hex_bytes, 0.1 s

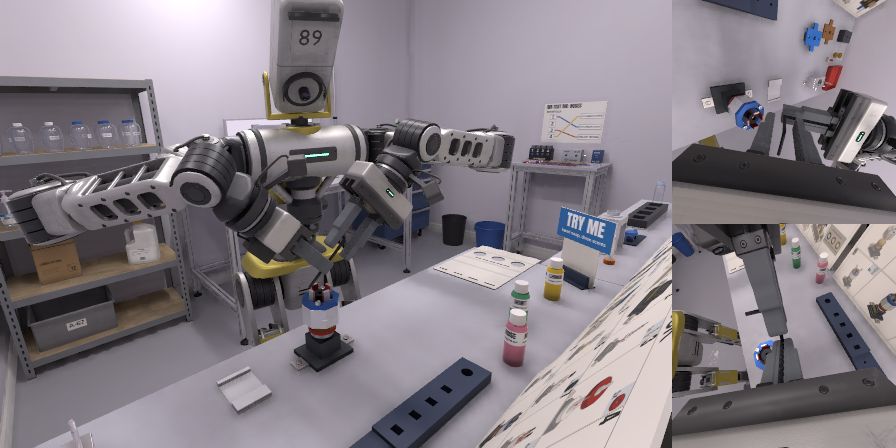R -30 207 498, 62 71 34, 48 0 -87, 3. L 0 186 514, -62 71 -35, -62 -71 -34, 26. Base. Camera 394, -1 28 96, 100 4 0

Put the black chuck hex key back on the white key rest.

7CB7F87F87FB7C7873FF47FB7F3755800800800C28800800800
